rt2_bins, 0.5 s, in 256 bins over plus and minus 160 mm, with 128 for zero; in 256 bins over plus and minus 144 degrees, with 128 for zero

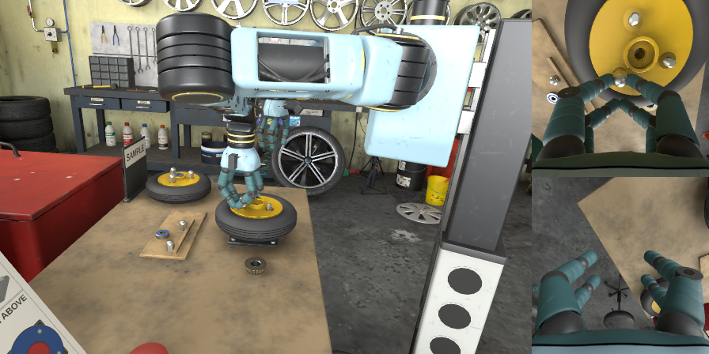R 445 -166 170, 0 0 -100, 3 100 0, 58, tips 18 -37 131, 19 37 131, -19 37 131, -19 -37 131. L 369 154 104, 0 -1 -100, -99 -12 0, 12, tips 19 14 131, 19 -15 131, -19 -7 128, -19 6 128. Base. Camera -8 779 426, 42 -84 -34, -88 -46 5

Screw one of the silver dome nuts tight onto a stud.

0 128 128 128 128 128 128 122 128 128 128 128 128 128 128 128 128 128 128 128 137 125 129 128 128 94 255 128 130 128 128 125 129 128 124 129 128 131 129 128 128 128
